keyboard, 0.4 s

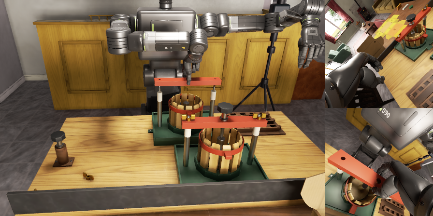R 114 412 1059, 0 100 0, -7 0 100, 37, tips 15 20 124, 24 72 126, 6 72 125, -10 43 55, -22 42 51. L 548 304 963, 0 100 0, 19 0 98, 19, tips 15 -29 125, 24 -64 126, 7 -64 126, -10 -40 66, -21 -39 60. Base. Camera 674, 0 46 89, 100 0 0

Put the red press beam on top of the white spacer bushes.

R> a1 f5 x15
